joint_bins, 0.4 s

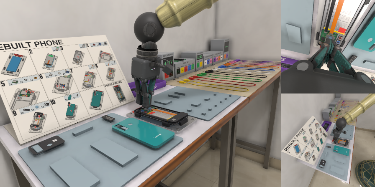R joints 140 22 35 99 -51 -55 47, 793 -127 925, 18 0 -98, 2 100 0, 0. Torso joints 443. Camera 370 319 1140, 67 -69 -29, -73 -68 -7

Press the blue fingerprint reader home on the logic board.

121 114 141 110 143 112 127 0 128
